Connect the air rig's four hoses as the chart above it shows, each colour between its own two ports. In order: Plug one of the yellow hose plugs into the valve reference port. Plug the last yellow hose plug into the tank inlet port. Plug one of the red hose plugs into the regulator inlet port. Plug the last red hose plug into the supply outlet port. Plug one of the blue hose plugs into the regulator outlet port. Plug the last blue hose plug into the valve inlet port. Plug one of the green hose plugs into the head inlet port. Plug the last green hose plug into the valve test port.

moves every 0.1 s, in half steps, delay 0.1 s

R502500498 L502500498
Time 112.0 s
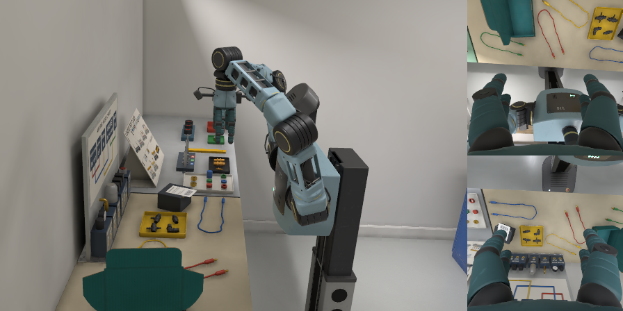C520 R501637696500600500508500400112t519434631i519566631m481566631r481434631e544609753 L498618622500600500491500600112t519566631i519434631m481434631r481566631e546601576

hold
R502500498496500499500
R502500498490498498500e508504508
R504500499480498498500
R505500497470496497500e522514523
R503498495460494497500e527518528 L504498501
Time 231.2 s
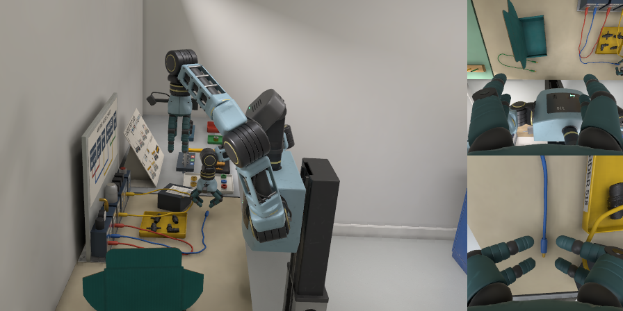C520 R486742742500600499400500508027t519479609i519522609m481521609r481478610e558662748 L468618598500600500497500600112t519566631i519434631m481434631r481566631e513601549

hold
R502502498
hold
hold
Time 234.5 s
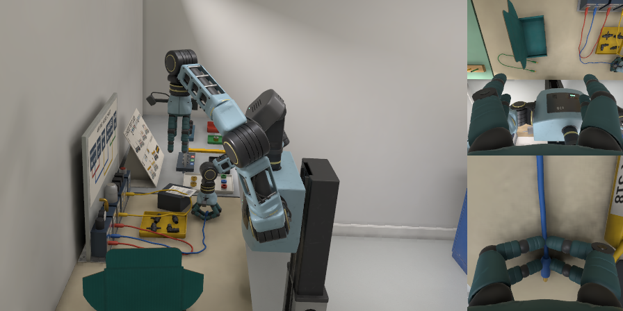C520 R486756742500600500401500511000t519493609i519509609m481512609r481490607e553663751 L468618598500600500497500600112t519566631i519434631m481434631r481566631e513602549

R521412498500496500500e552488477
R511388498500480500500e546490477
R489372495500454500500e523500487
R455376492500430498500
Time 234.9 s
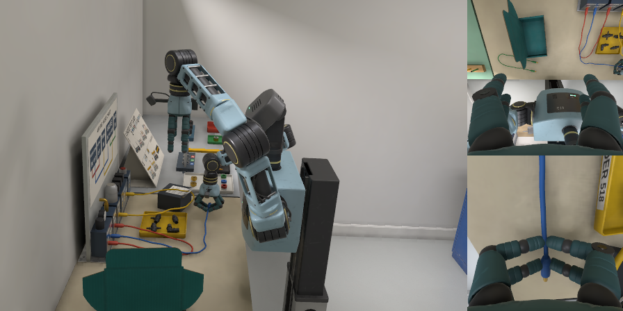C520 R488746742499600500400499510000t519493609i519509609m481513609r481490607e560661747 L468618598500600500497500600112t519566631i519434631m481434631r481566631e513601549

R415394487500414498500
R383418484500406498500
R361444482500402500500
R351466478500400500500
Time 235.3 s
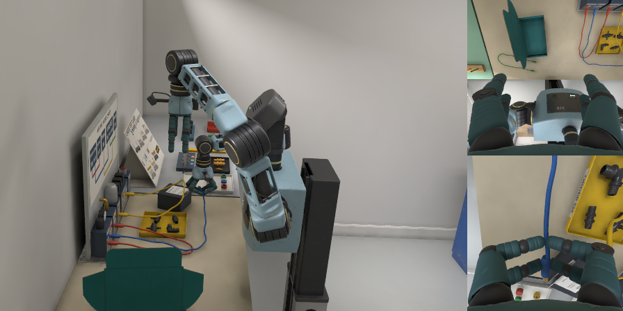C520 R480727742500600500404500472000t519493609i519509609m481513609r481490607e553662751 L468618598500600500497500600112t519566631i519434631m481434631r481566631e513601549

R347488477500400500500
R352508476500400502500
R358528477500400502500
R365548481502402502500
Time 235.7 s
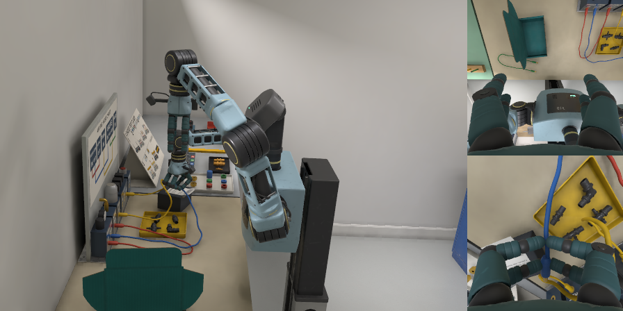C520 R453723738501600500439500421000t519493609i519508609m481513609r481490607e527664754 L468618598500600500497500600112t519566631i519434631m481434631r481566631e513601549

R375564483502408502500
R392574487501422504500e391518466
R416578490502440502500e414518465
R438568494501460504500
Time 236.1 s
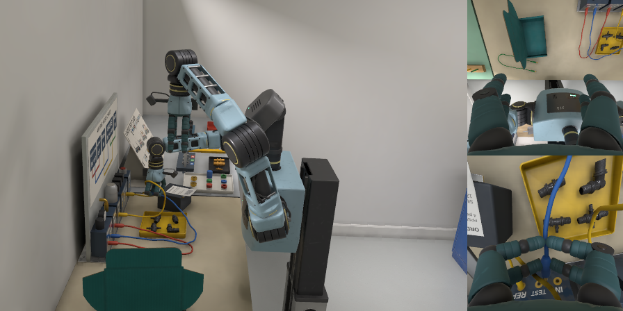C520 R434730736501600500482500402000t519493609i519508609m481513609r481490607e506667750 L468618598500600500497500600112t519566631i519434631m481434631r481566631e513602549

R453554498502478502500
R467538499502490502500
R482520498502496502500
hold
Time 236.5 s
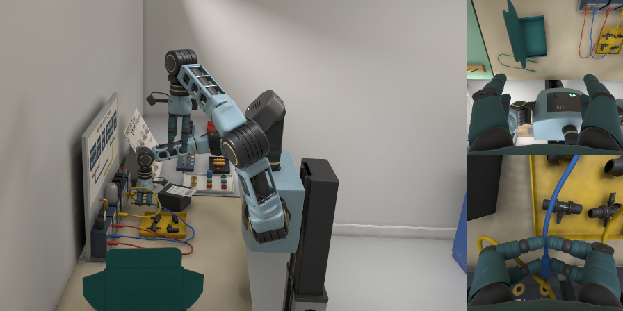C520 R423742735501600500505499400000t519493609i519508609m481513609r481490607e496670745 L468618598500600500497500600112t519566631i519434631m481434631r481566631e513602549

hold
hold
hold
hold
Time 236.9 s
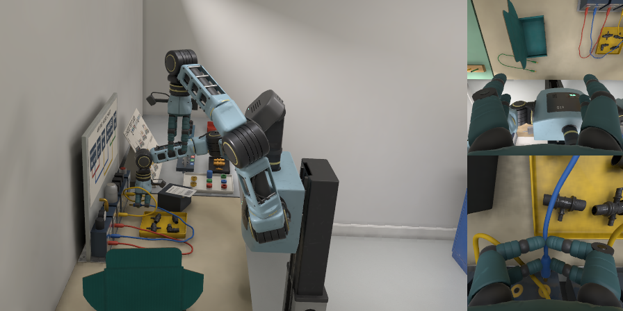C520 R421743735500600500506500400000t519493609i519508609m481513609r481490607e496670745 L468618598500600500497500600112t519566631i519434631m481434631r481566631e513602549

hold
R492498500
R482498500
R472498498
R470498497
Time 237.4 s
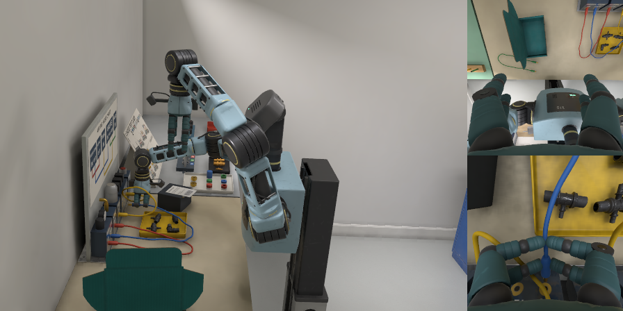C520 R420743735500600500505500400000t519493609i519508609m481513609r481490607e494671744 L468618598500600500497500600112t519566631i519434631m481434631r481566631e513602549

R474498498
R480498500
R482498498
R484498497
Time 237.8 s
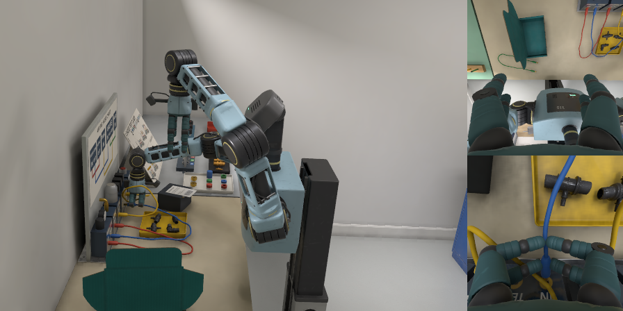C520 R415743735500600500505500400000t519493609i519508609m481513609r481490607e490671741 L468618598500600500497500600112t519566631i519434631m481434631r481566631e513602549

R482498496
R484498499
R486498497
hold
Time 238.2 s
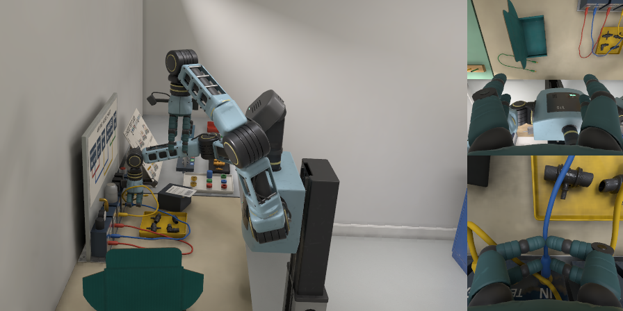C520 R413743735500600500505500400000t519493609i519508609m481513609r481490607e488672739 L468618598500600500497500600112t519566631i519434631m481434631r481566631e513602549

hold
hold
hold
hold
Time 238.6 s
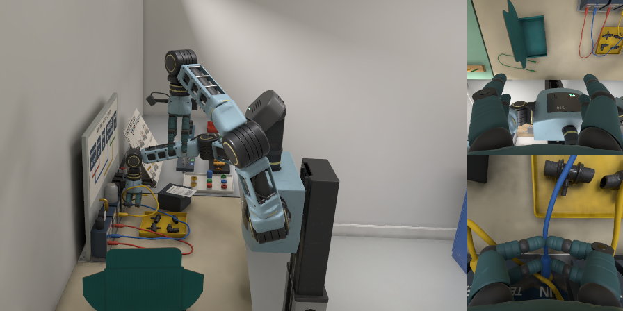C520 R412743735500600500506500400000t519493609i519508609m481513609r481490607e487672738 L468618598500600500497500600112t519566631i519434631m481434631r481566631e513602549

R492498498
R486498499
R480498498
R476498497
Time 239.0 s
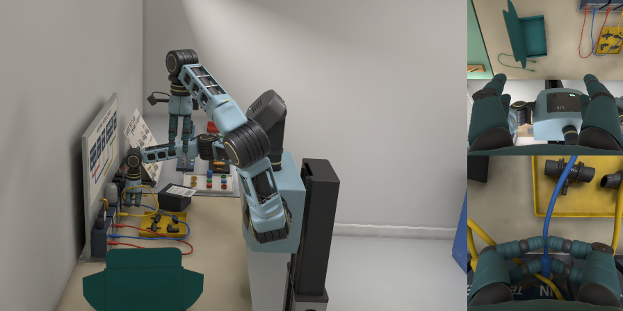C520 R412743735500600500506500400000t519493609i519508609m481513609r481490607e486672738 L468618598500600500497500600112t519566631i519434631m481434631r481566631e513602549

R472500498
R470500497
R470500497
R478500497
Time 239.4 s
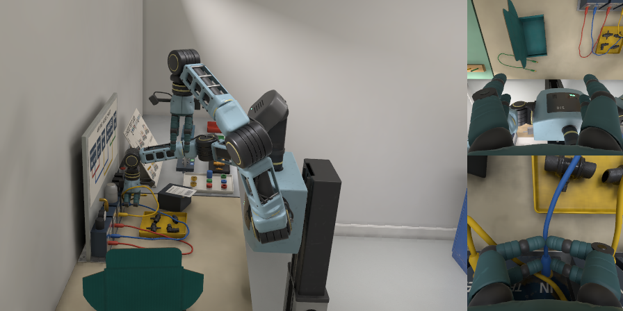C520 R410743735500600500506500400000t519493609i519508609m481513609r481490607e484673736 L469618598500600500497500600112t519566631i519434631m481434631r481566631e513602549

R490500498r500522476
R502500498
R506500499
R509500498
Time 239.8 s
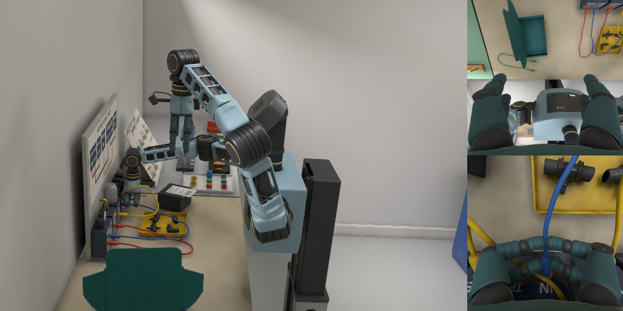C520 R410743735499600500506500400000t519493609i519508609m481513609r481490607e485673736 L469618598500600500497500600112t519566631i519434631m481434631r481566631e513602549

R509498498
hold
hold
hold
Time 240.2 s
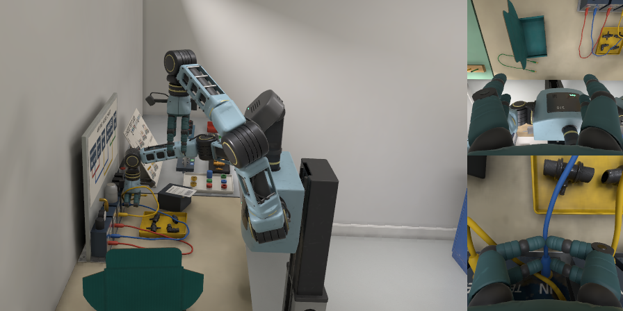C520 R410743735500600500505500400000t519493609i519508609m481513609r481490607e486672738 L467618598500600500497500600112t519566631i519434631m481434631r481566631e513602549

Rt500517483
R504498499t500511488i500482481m500480481r500517484
Rt500499496i500496494m500493493r500504495
Rt500490500i500509500m500504500r500493501
Rt500489502i500511502m500506501r500492502
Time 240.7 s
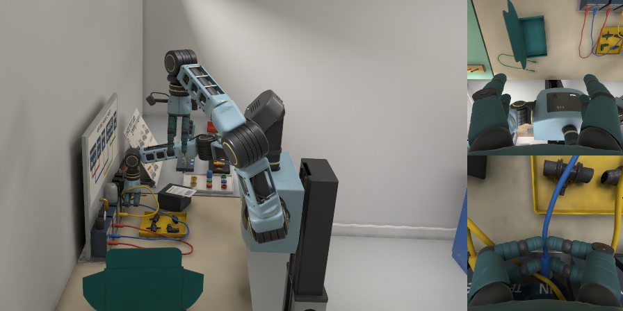C520 R411743735500600500505500400000t519492608i519508608m481513609r481489607e486672738 L468618598500600500497500600112t519566631i519434631m481434631r481566631e513602549

Rt500489502i500512502m500506500r500492502
Rt500493501i500506501m500505500r500494502
Ri500502500m500501500r500496501
R501500496i500499500r500497501
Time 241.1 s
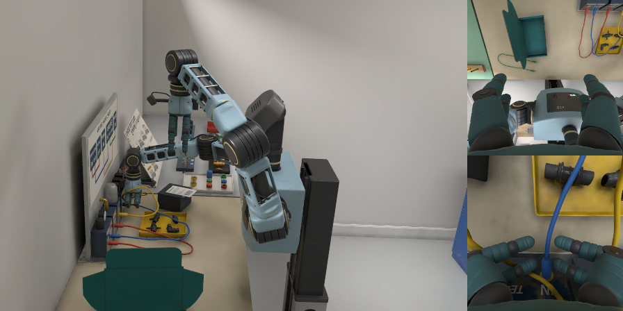C520 R411743735500600500505500400024t519479609i519520609m481519609r481480609e486672738 L468618598500600500497500600112t519566631i519434631m481434631r481566631e513602549

Rt500504498i500494497m500494497r500505497
R505490497t500510495i500487492m500488492r500514492
R513474499t500513491i500483487m500483487r500520486
R529462496t500510494i500487491m500487491r500515491
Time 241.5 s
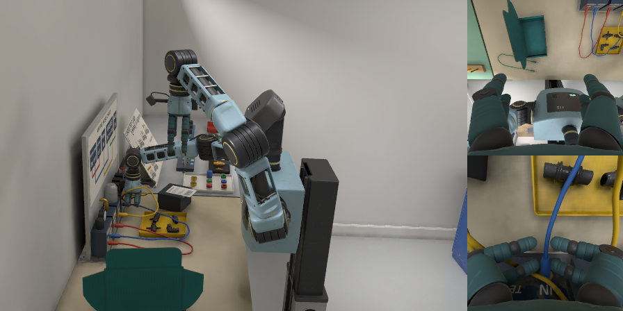C520 R411742735500600500506500400010t519485607i519511605m481512605r481487605e486672738 L468618598500600500497500600112t519566631i519434631m481434631r481566631e513602549

R554456496t500506498i500495500m500493498r500507499
R577462492t500503500i500501505m500499504r500500504
R596472490t500491504i500516510m500512508r500484509
R603482490i500515508r500482508
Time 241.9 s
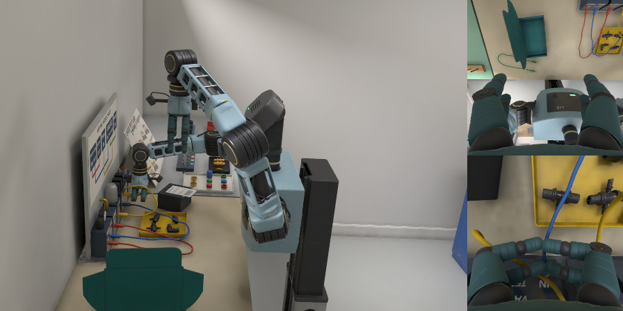C520 R420736734499600500506500400000t519490606i519504602m481507604r481493604e494670744 L468618598500600500497500600112t519566631i519434631m481434631r481566631e513602549

R578490491r500482507
R544496493r500489503
hold
Rr500503499
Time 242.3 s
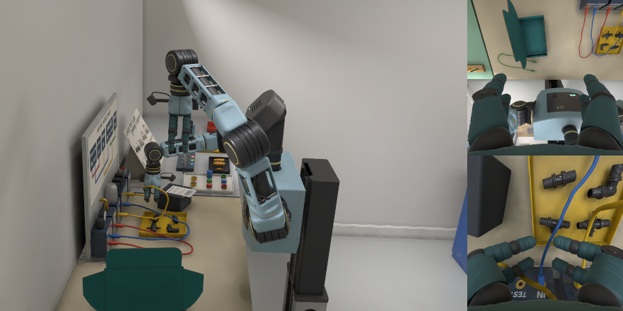C520 R431735733499600500506500400020t519481609i519518609m481518609r481475611e505668750 L468618598500600500497500600112t519566631i519434631m481434631r481566631e513602549

Rr500506498
Rr500506498
R504498499r500504499
hold
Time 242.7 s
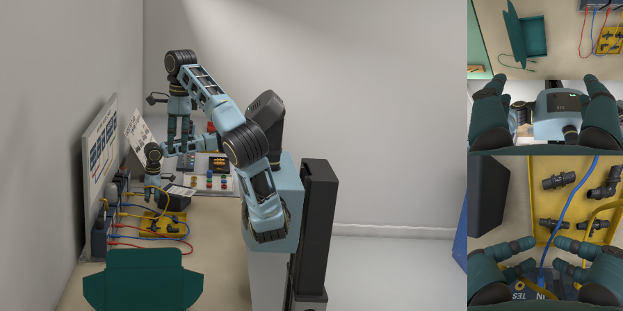C520 R431735733500600500506500400021t519481609i519518609m481518609r481480610e505668750 L468618598500600500497500600112t519566631i519434631m481434631r481566631e513602549

hold
R500498498
R505498497t500497500i500503500m500503500r500498500
R521498496
R542498495m500503500
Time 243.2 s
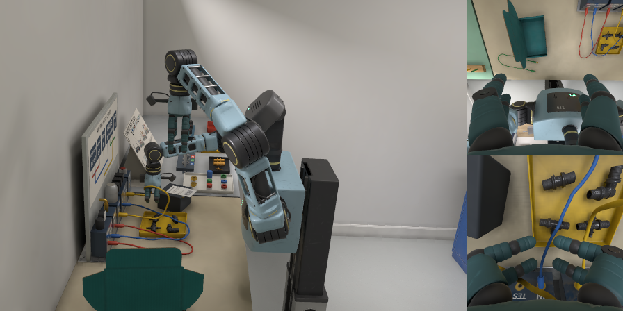C520 R431735733500600500506500400022t519481609i519519609m481519609r481481609e505668750 L468618598500600500497500600112t519566631i519434631m481434631r481566631e513602549

R567498494
R583498494
R594498492
R598498491
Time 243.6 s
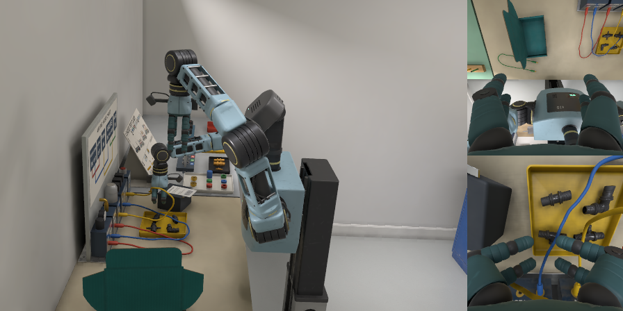C520 R438735733500600500506500400026t519478609i519521609m481521609r481479610e513667752 L468618598500600500497500600112t519566631i519434631m481434631r481566631e513602549

R601498489
R596498490
R588498491
R579498493
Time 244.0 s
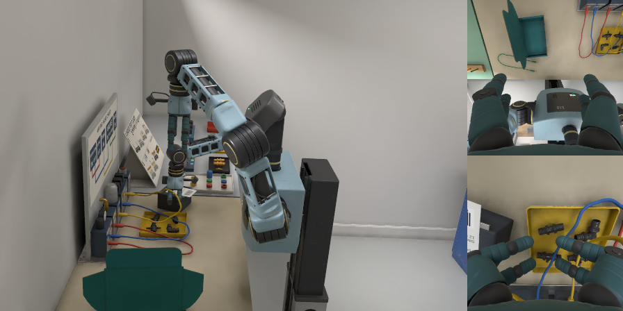C520 R456735732499600500505500400026t519478609i519521609m481521609r481479610e528665754 L468618598500600500497500600112t519566631i519434631m481434631r481566631e513602549

R565498494
R550498495
R532498495
hold
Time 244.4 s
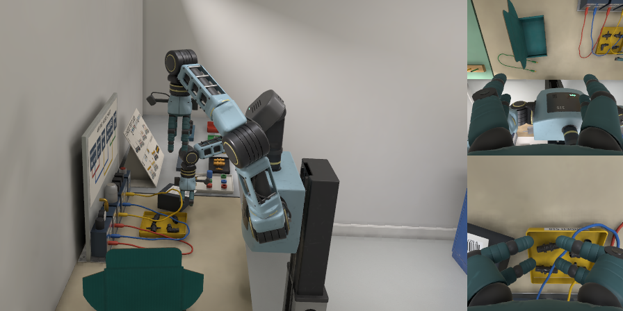C520 R467735731499600500505500400026t519478609i519521609m481521609r481479610e538662754 L468618598500600500497500600112t519566631i519434631m481434631r481566631e513602549

hold
hold
R520498500e519506498
R541498501e543498493
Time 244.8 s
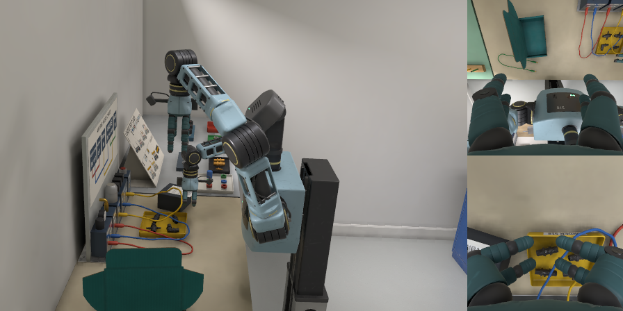C520 R469735731500600500506500400026t519478609i519521609m481521609r481479610e540662754 L468618598500600500497500600112t519566631i519434631m481434631r481566631e513602549

R567494502e571490485
R585490504e587482476
R589478505e597482468
R583470506
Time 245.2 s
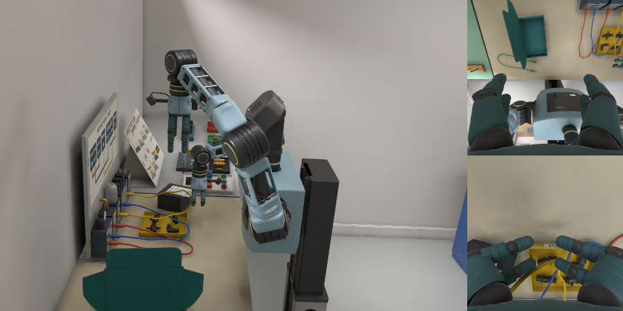C520 R477734731500600500506500400026t519478609i519521609m481521609r481479610e549661752 L468618598500600500497500600112t519566631i519434631m481434631r481566631e513602549

R569468505
R554470504
R534478503
hold
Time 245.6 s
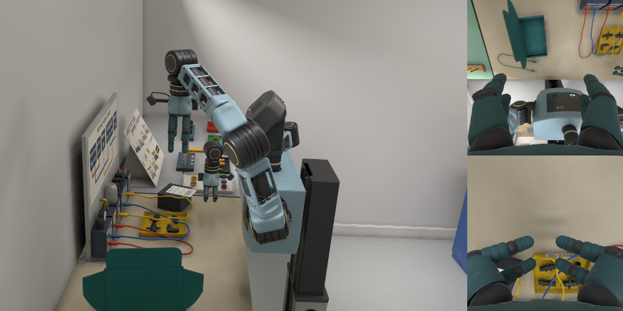C520 R489730733499600500505500400026t519478609i519521609m481521609r481479610e563658746 L468618598500600500497500600112t519566631i519434631m481434631r481566631e513602550

hold
R502498498
hold
hold
B498503500
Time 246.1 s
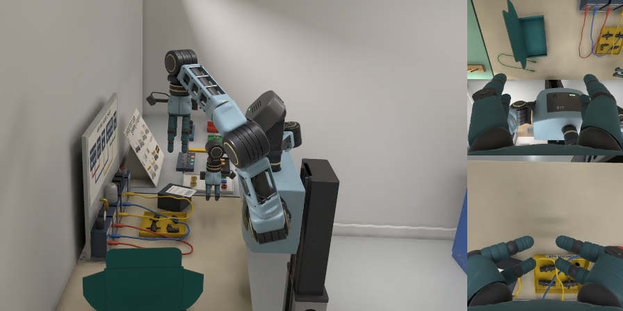C520 R491728733500600500506500400026t519478609i519521609m481521609r481479610e566657744 L468618598500600500497500600112t519566631i519434631m481434631r481566631e513602550

B492512500
B484525501
B476536501
B471544501
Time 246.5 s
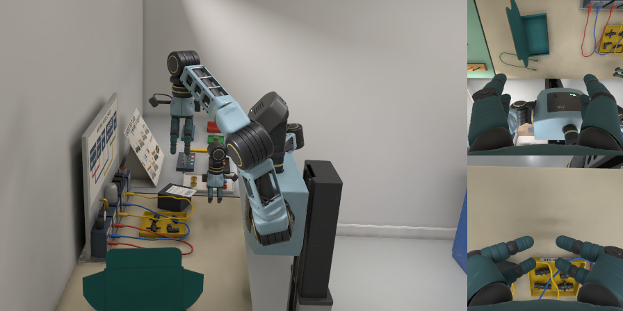C520 R495729727500600499506499400026t519478609i519521609m481521609r481479610e569657739 L471618593500600499497501600112t519566631i519434631m481434631r481566631e516602544

B469548501
B469548501
B472543501
B477535501
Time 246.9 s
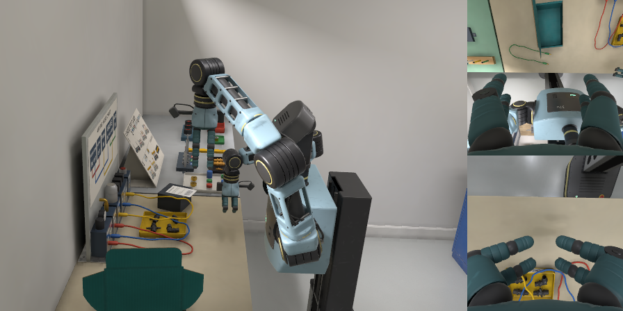C520 R510728705500600500506500400026t519478609i519521609m481521609r481479610e582657720 L487618569500600501497499600112t519566631i519434631m481434631r481566631e530602525

B484524501
B492511500
hold
hold
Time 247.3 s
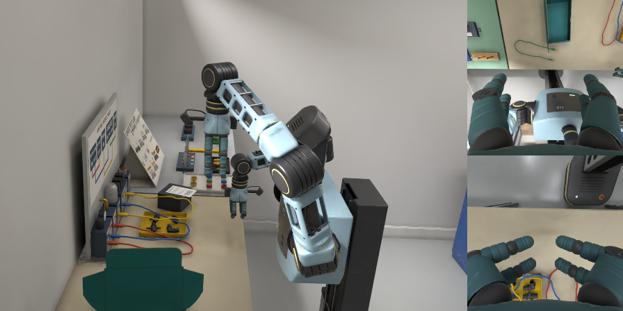C520 R517727696500600501506501400026t519478609i519521609m481521609r481479610e590657709 L494618560500600501496499600112t519566631i519434631m481434631r481566631e538602514

hold
hold
hold
hold
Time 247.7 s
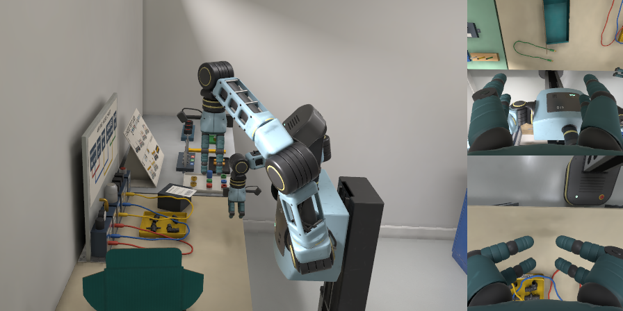C520 R515728698500600500506500400026t519478609i519521609m481521609r481479610e589657709 L492618563500600500497500600112t519566631i519434631m481434631r481566631e538602515

hold
hold
R487500487500506500500
R470500469500512500500
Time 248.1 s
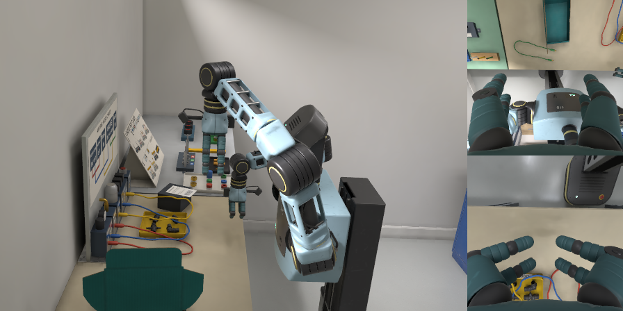C520 R516728697500600500506500400026t519478609i519521609m481521609r481479610e589657709 L493618562500600500496500600112t519566631i519434631m481434631r481566631e538602514

R447500443500524500500
R429502423500538500500
R416504400500550500500
R412506380500560500500
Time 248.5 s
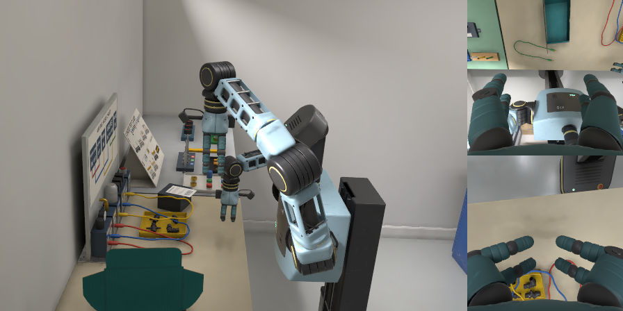C520 R507729688500600500491500400026t519478609i519521609m481521609r481479610e579659714 L493618562500600500496500600112t519566631i519434631m481434631r481566631e538602514

R418506363500564502500
R428508353500566502500
R441508348500566502500
R457510343500568502500e326536462
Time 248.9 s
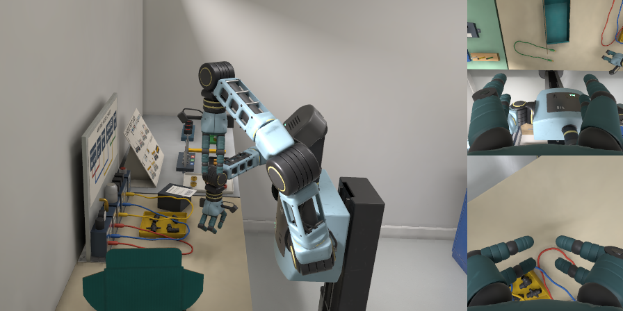C520 R494730670501600501461501408026t519478609i519521609m481521609r481479610e551665719 L492618563500600500497500600112t519566631i519434631m481434631r481566631e538602514

R474510341498568502500e338536444
R491512338500568502500e346532429
R509512338498568502500
R525512338500568502500
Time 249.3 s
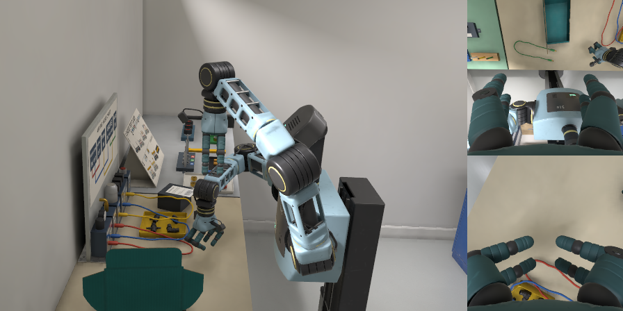C520 R488732641501600501426501433026t519478609i519521609m481521609r481479610e523671711 L492618562500600500496500600112t519566631i519434631m481434631r481566631e538602515

R543514342498566502500
R557514345498566502500
R568514349498568502500
R575514353498568502500
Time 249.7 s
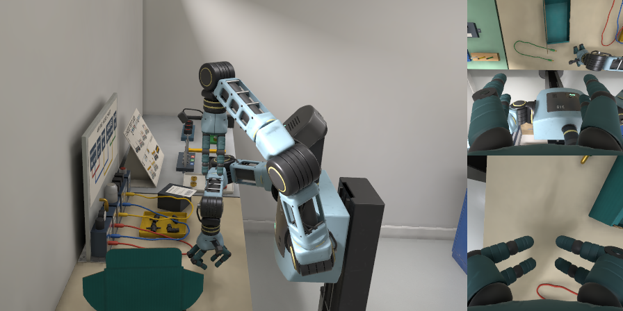C520 R494734615500600501406500465026t519478609i519521609m481521609r481479610e502678694 L492618562500600500496500600112t519566631i519434631m481434631r481566631e538602515

R577514355498568500500
R577516355498564500500e459542343
R566520359498554500500e475536345
R550526366498542502500
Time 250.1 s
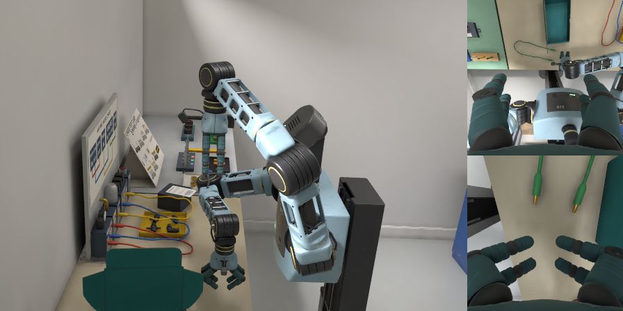C520 R506737591500600501400500502027t519478609i519521609m481521609r481479610e492686669 L493618562500600500497500600112t519566631i519434631m481434631r481566631e538602515

R524534382498528502500
R501538402
R486536425
R481530447
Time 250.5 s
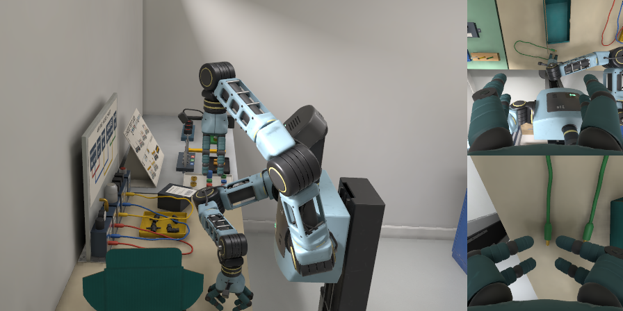C520 R510742572500600501402500518027t519478609i519521609m481521609r481479610e491690647 L493618562500600500497500600112t519566631i519434631m481434631r481566631e538602515

R486520470
hold
hold
hold
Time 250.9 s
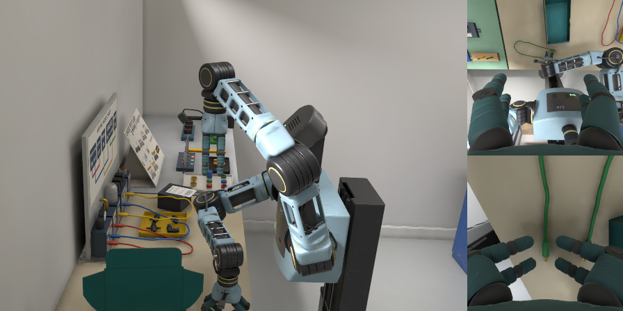C520 R508746567500600500402500518027t519478609i519521609m481521609r481479610e492692641 L493618562500600500497500600112t519566631i519434631m481434631r481566631e538602515

hold
hold
hold
R501500504
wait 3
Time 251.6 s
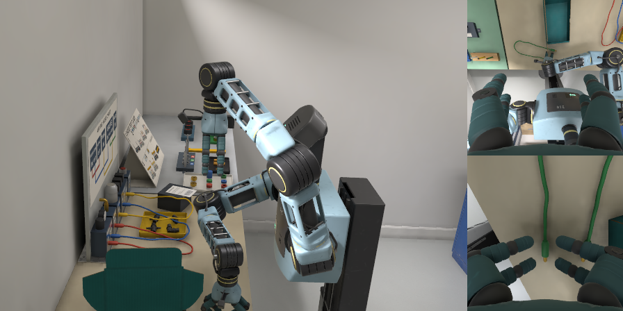C520 R507746567500600500402500518027t519478609i519521609m481521609r481479610e492692642 L493618562500600500496500600112t519566631i519434631m481434631r481566631e538602514

hold
R500514500
R500530500500502500500
R500544500
R502548500t500505500i500495500m500495500r500505500
